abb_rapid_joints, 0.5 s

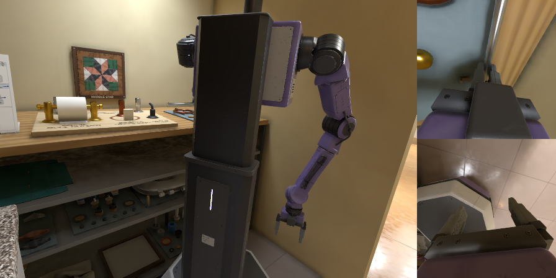R joints 38 22 40 62 -147 -25 118, 199 -242 420, 0 0 -100, 0 -100 0, 94. L joints 108 -1 -41 63 44 -47 135, 628 519 912, 17 35 -92, 39 84 39, 15. Torso joints 761. Base. Camera -738 -235 1082, 88 40 -27, 43 -90 7
T_ROB_R: MoveAbsJ [38.3,22.4,39.6,62.3,-147.1,-25.2,117.8], vmax, fine, tool0;
T_ROB_R: g_MoveTo 94.0;
T_ROB_L: MoveAbsJ [108.4,-0.9,-41.1,62.8,44.3,-46.9,135.0], vmax, fine, tool0;
T_ROB_L: g_MoveTo 15.1;
Set_torso [761.5];
Set_base [0.0,0.0,0.0];

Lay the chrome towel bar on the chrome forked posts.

T_ROB_R: MoveAbsJ [38.3,22.4,39.6,62.4,-147.1,-25.2,117.8], vmax, fine, tool0;
T_ROB_L: MoveAbsJ [125.1,1.6,-41.1,80.8,43.9,-46.8,120.6], vmax, fine, tool0;
T_ROB_L: g_MoveTo 0.0;
